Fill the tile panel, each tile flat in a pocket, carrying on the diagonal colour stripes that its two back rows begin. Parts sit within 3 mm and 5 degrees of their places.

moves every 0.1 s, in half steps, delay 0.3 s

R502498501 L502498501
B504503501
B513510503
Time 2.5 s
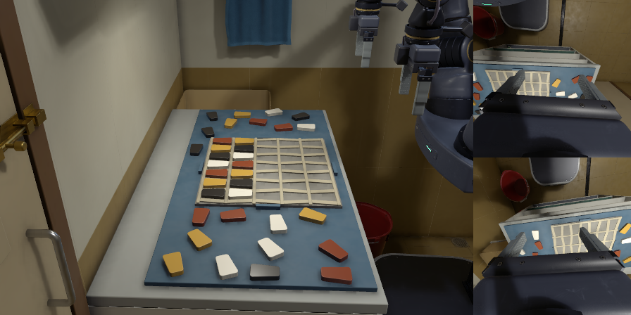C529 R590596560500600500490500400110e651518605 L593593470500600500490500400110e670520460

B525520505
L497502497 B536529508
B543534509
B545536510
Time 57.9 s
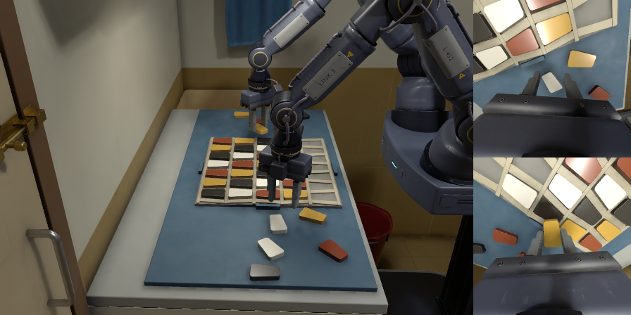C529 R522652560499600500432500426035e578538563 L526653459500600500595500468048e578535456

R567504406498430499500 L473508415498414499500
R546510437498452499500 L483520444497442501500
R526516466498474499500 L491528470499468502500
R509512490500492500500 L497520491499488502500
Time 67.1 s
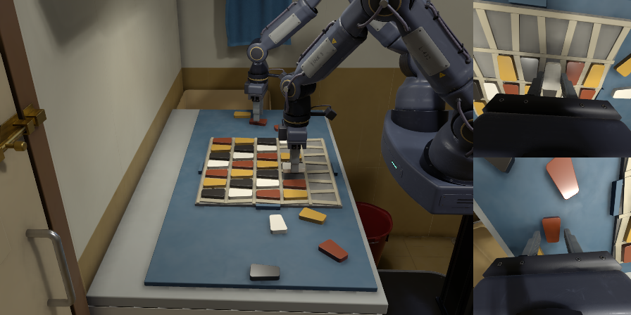C529 R519658603500600500476500403048e576546592 L539655509500600499495499400035e575536473

hold
hold
L501498498
L501498496
hold
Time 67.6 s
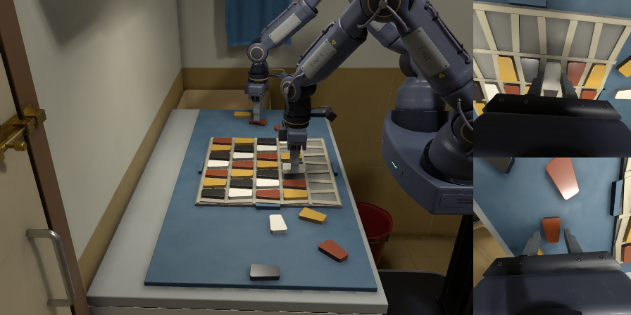C529 R519658603500600500476500403048e576546592 L539655509500600500495500400035e575536473

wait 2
R503510499502502501500 L501514498
R503520499502504501500 L501528498
R503522499 L501530498
R503514499500500500460 L503518499500500500510
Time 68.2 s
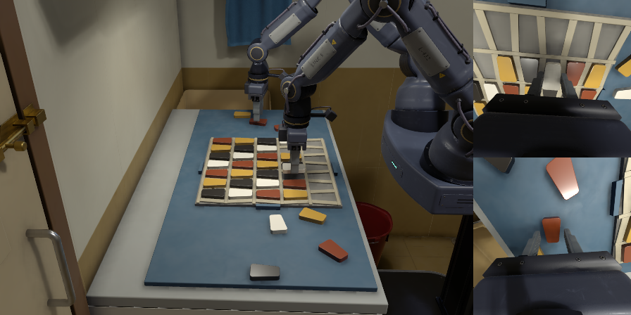C529 R519658603500600500476500403048e575546592 L539655509500600500495500400035e575537473

R503506499500500500460 L503508499500500500505
R503500499499500502460
hold
R501498498500500500460
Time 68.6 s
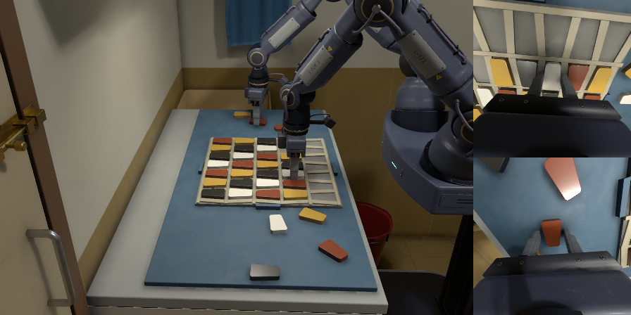C529 R519662603500600500475500403048e574548592 L539660509500600500495500400035e572539475

R501498498
R501494498 L503496499
R503470499 L501480498500498500500
R505446491 L501464492500492500500
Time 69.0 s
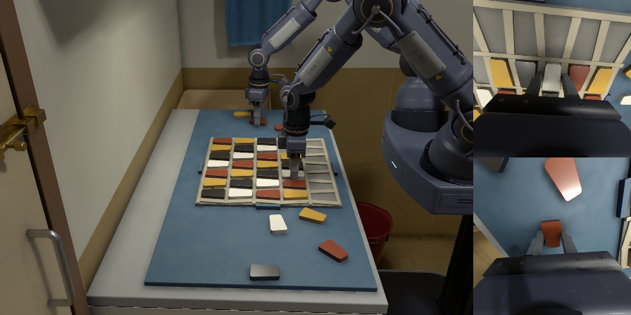C529 R519662603500600500474500403035e574548592 L539660509500600500495500400040e572539475

R515444467500496500500 L496460469500472500500
R527462437500492500500 L487472443500448500500
R535478408500490500500 L477484417500424500500
R542490392500490500500 L472494400500408500508
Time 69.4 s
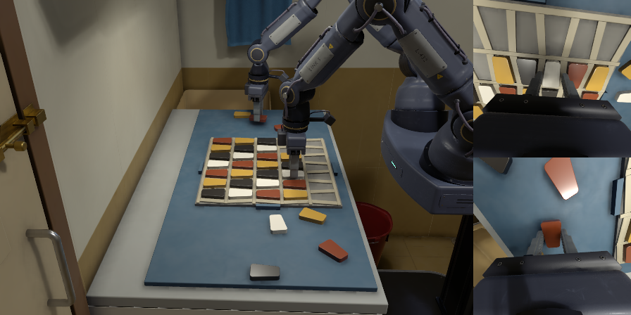C529 R519655602500600500475500403035e578543590 L538656508500600500499500400040e575536472

R547498383500488500500 L472498394500400500500
R547498383500488500500 L473500392500400500500
R547498385500488500500 L472498394499402502500
R547500383498488499500 L470500393499400502500
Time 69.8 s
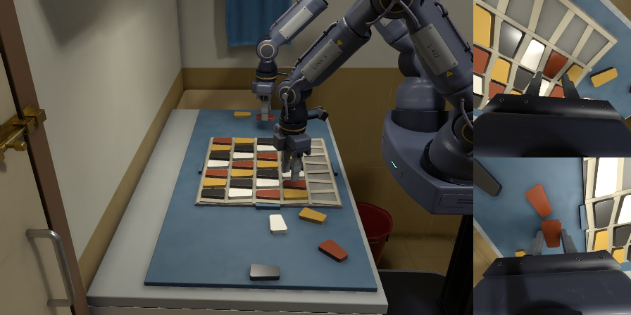C529 R527652582500600500482500402035e582536581 L533653490500600500554500416040e578534466

R544502392498488499500 L474504401500406500500
R540504404500490500500 L476510412500416500500
R528512434500494500500 L484520440500444500500
R515516467500496500500 L493526470500472500500
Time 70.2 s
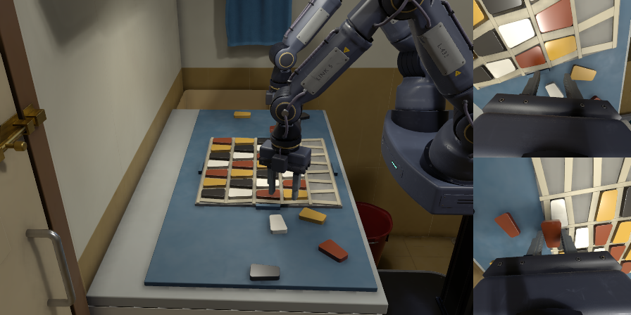C529 R536652558500600500490500400035e585532569 L527653468500600500596500472048e577535462

R505512491 L499518491497490501500
L503506499
hold
L502498501
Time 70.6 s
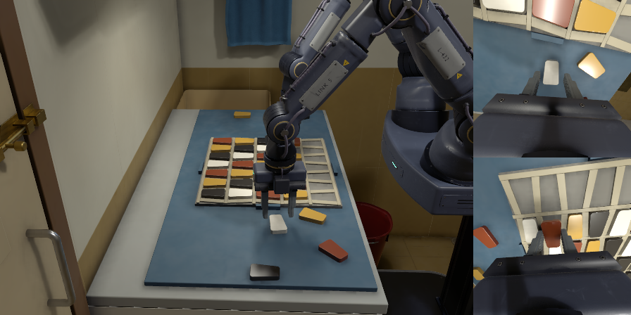C529 R541655546500600501495501400035e584533563 L523658457500600501600500508048e573538461

hold
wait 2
L501498503
hold
hold
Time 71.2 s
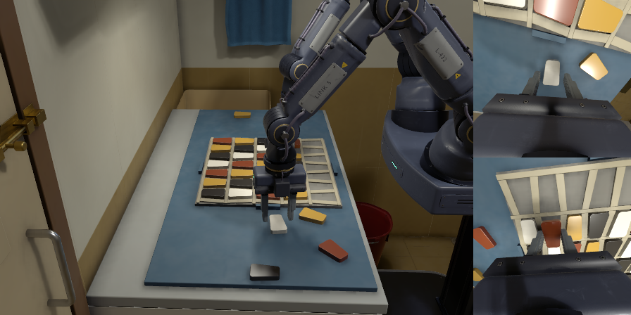C529 R540655546500600500495500400035e584533563 L524658457500600500600500508048e573538461

hold
R503514503500502500500 L502510501
R505528504 L502520501
R504528501500502500500 L502522501
R502518501500502500510 L502514501500500500460
R502508501500500500505 L502506501500500500460
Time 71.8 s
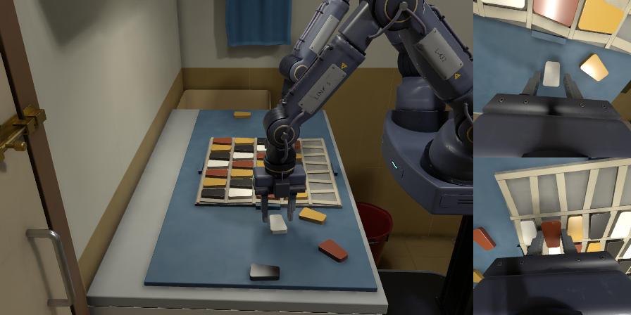C529 R541658546500600501494501400035e582535563 L523660457500600500600500508048e572540461

L502500501500500500460
hold
hold
L502498501500500500463
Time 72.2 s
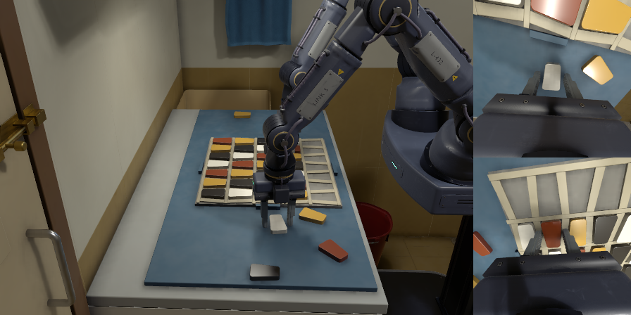C529 R541660546500600500494500400040e581536562 L523662457500600500600500508048e571541461

R502496501 L502494501
R501480503 L501472503
R499462508 L504448508500504500500
R486460535 L518446529500522500500e535468497
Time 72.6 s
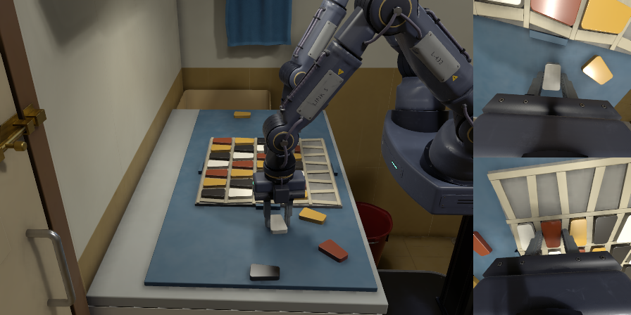C529 R541660546500600500494500400040e581536562 L524662457500600500600500508035e571541461

R470470566500502500500 L532460557500544500500
R453486596 L544478584500564500500
R444494612500502500508 L551490601500576500500
R440498623 L558498610500582500500
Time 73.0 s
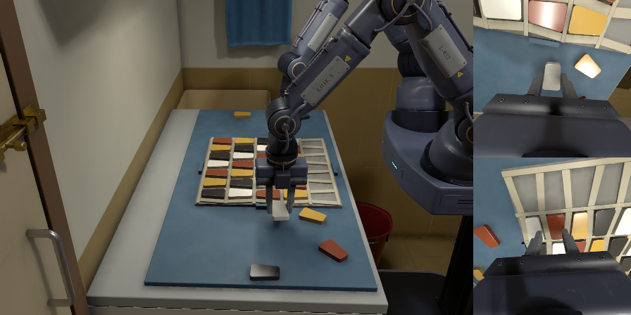C529 R537653553500600501493501400040e584533568 L527653463500600500600500492035e578534461

R440498623 L558498610500584500500
R443500620 L558498606500582500500
R441500620500502500500 L557498607503582499500
R441498620 L556498605501580498500
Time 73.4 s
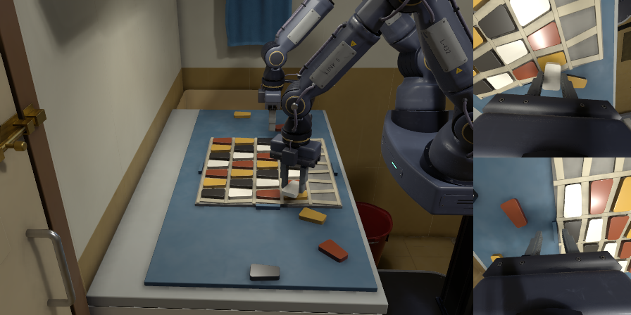C529 R525653578500600500493500400042e580538581 L538652484500600499580500440035e582531467

R441498620 L556500603500580500500
R446502613 L553502600500576500500
R452510600501502503500 L548504590500570500500
R467520569 L535512560500548500500
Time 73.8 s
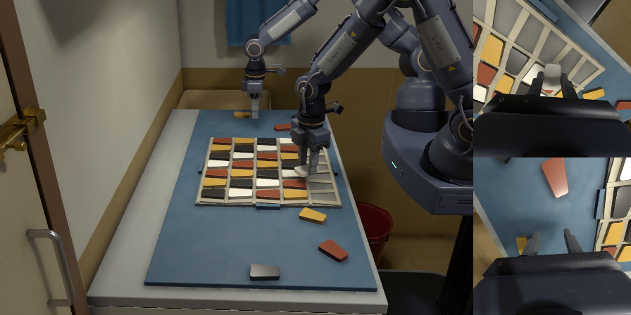C529 R513653603501600500492500400048e575548593 L549652507500600500531500405035e584530475

R482528536 L519516532503526499500
R493518508 L508510509503508499500
hold
hold
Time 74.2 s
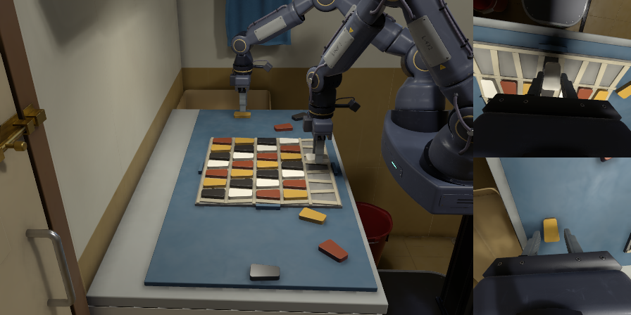C529 R505657619500600500491500400048e570558599 L557654521500600500495500400035e583532482

R503498497500500500500
hold
hold
R503498497 L499500496
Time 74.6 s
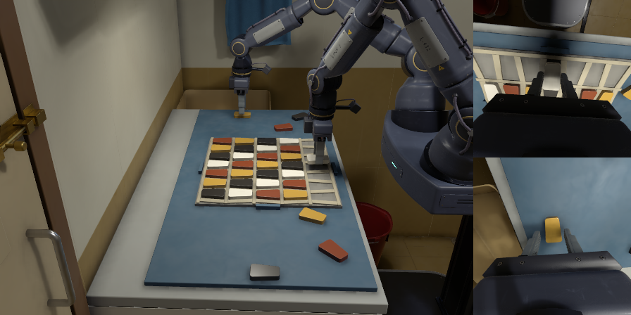C529 R505658619500600500491500400048e570559600 L557655521500600500495500400035e582532482

R504496495
hold
R501498496
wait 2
R503508499 L503512497
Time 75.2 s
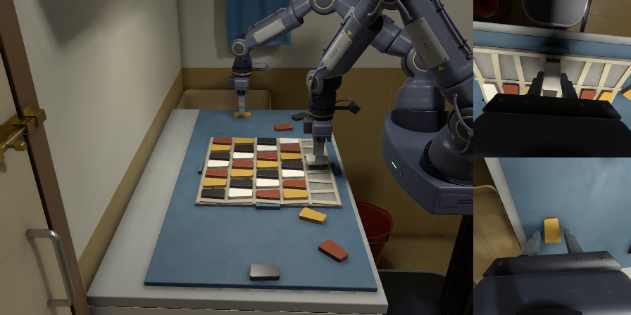C529 R505658619500600500491500400048e570559599 L557655520500600500495500400035e582532482

R503520499 L503526497
R503522499 L503528499
R501514498500500500460 L503520499500500500510
R503504499500500500460 L503508499500500500505
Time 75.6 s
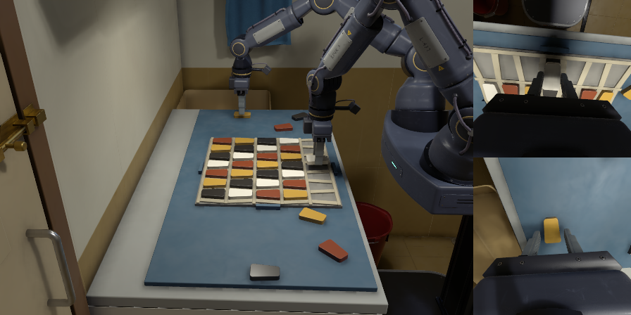C529 R505659619500600500491500400048e569560599 L557657520500600500495500400035e581534484

R503498499500500500460
hold
hold
hold
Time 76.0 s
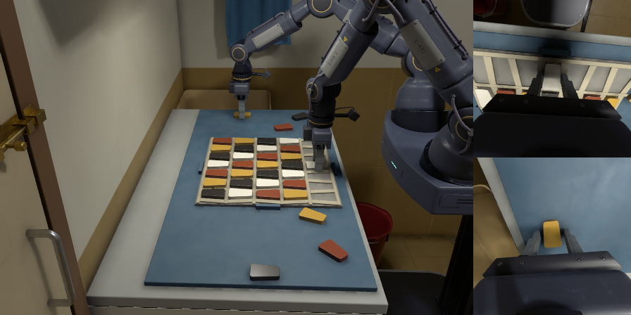C529 R505662619500600500491500400048e569561600 L557660520500600500495500400045e579535485

hold
hold
R503498499500500500465
hold
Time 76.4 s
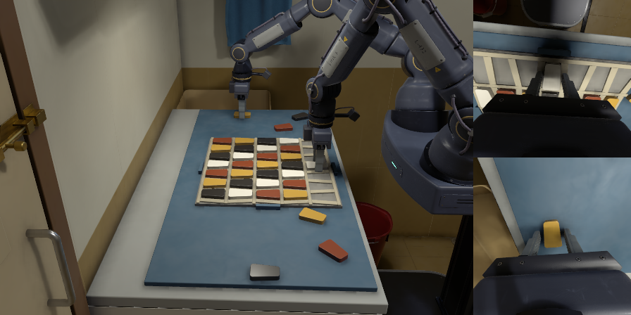C529 R505662619500600500491500400040e569561600 L557660520500600500495500400040e579535485

R501494498 L503496499
R503470497 L501480496
R507446492 L501462492500494500500
R523444468 L501462465502474501500
R542462442 L499472432500450500500
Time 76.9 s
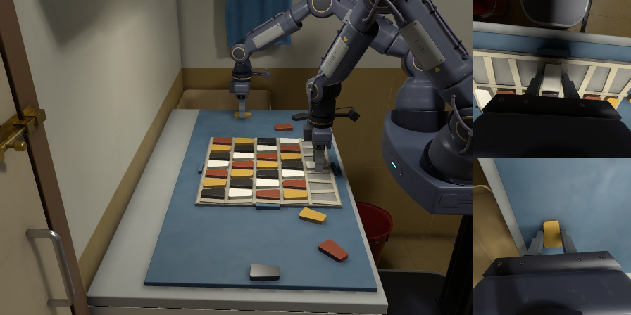C529 R505662619501600500491500400035e569560600 L557660520500600500495500400040e580534484

R562478415502498501500 L496486398500428500500
R573490402 L495494380500414500508
R577496395500498500500 L495498374500406500500e518484445
R579498394 L494498372500404500500
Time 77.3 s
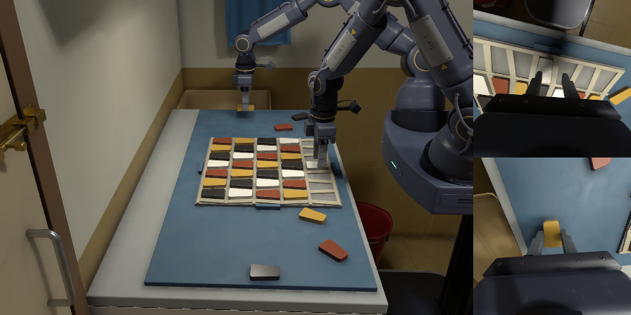C529 R511652611500600500491500400035e576548595 L556653511500600500519500402040e586529476

R579498395499498497500 L495500374500408500500
R576498397 L495500374498408499500
R576498397500498500500 L495500376498408499500
R577498395 L495498376498408499500
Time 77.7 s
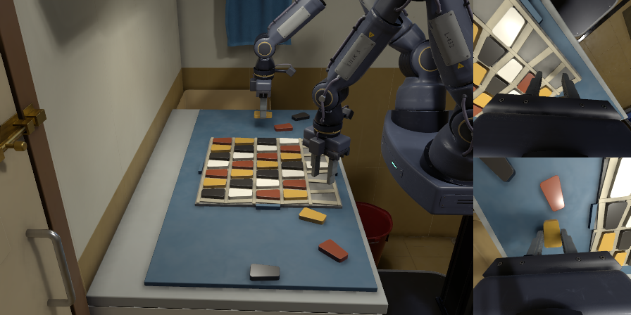C529 R527652589499600500492500400035e583536586 L555653485500600501577500436048e589526465

R577498395500498500500 L495498376499408502500
R576500397 L495500376499410502500
R575502401498498499500 L496504379498410499500
R567504413498498499500 L495510393498420499500
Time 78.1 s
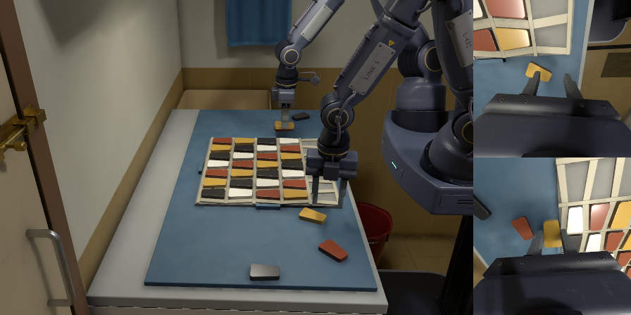C529 R542652567500600501493501400035e589530575 L553653459500600501600500497048e591526456

R547512440 L497520427498444499500
R525516468 L499528464500472500500
R509512490 L501520490
hold
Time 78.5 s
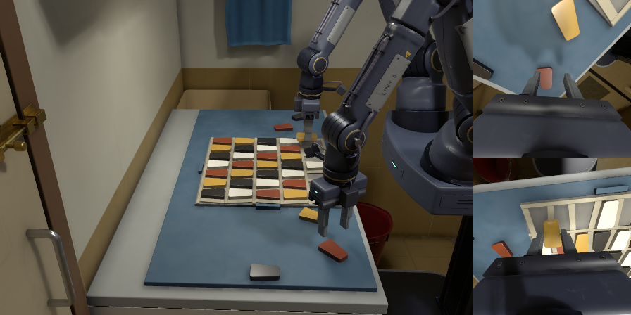C529 R556653547500600500495500400035e593527564 L552655435500600500583500556048e587529450

hold
hold
hold
hold
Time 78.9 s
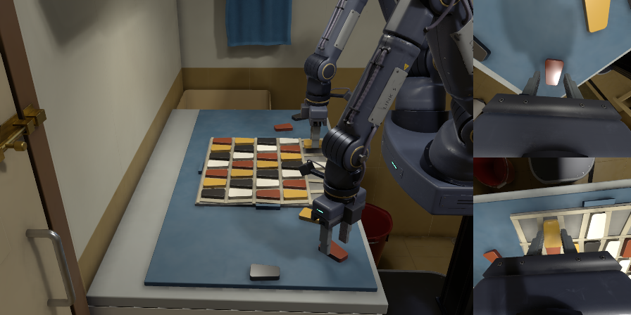C529 R558655545500600500495500400035e592528563 L552658432500600501579499561048e585531449

R499498504 L503498503
R501500504 L503498505
hold
hold
hold
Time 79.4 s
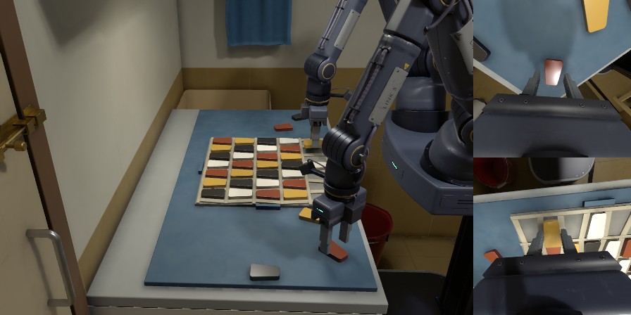C529 R558655545500600500495500400035e592528563 L552658432500600501579500561048e585531450

R502512501500498500500 L502510501
R504526501 L501520503500502500500
R504528501 L501522503
R502520501500500500510 L502514501499502502460
R502508501500500500505 L502506501499500502460
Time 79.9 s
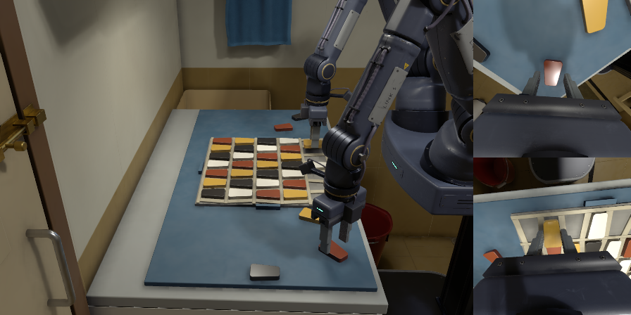C529 R558657545500600500496500400035e590529562 L552659433500600501579499561048e584532449

L502500501500500500460
L502498501500500500460
L502498501
hold
